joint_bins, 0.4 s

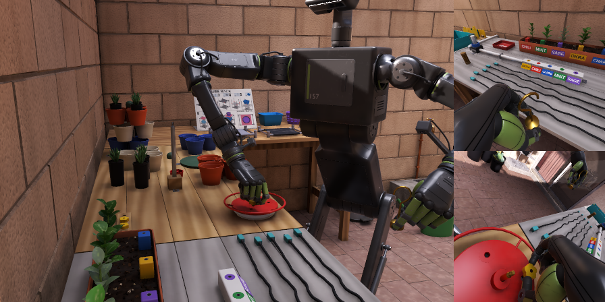R joints 99 34 -144 109 -56 4 131, 381 -91 45, 2 3 -100, 14 99 3, 10, tips 17 29 106, 18 64 108, 6 45 63, -10 42 56, -22 42 51. L joints 5 67 -12 103 78 -42 32, 481 342 142, 9 -55 -83, -99 -16 0, 10, tips 16 -29 124, 15 -63 125, 7 -45 63, -10 -43 56, -22 -42 51. Torso joints 432. Base. Camera 1281 528 469, -76 -61 -23, -62 78 0

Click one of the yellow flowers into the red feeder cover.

123 130 131 125 127 130 125 0 128 128 128 128 128 128 128 128 128 128 128 128 128 128 128 128 128 128 128 128 128 128 0 128 128 128 128 128 128 128 128 128 128 128 128 128 128 128 128 128 128 128
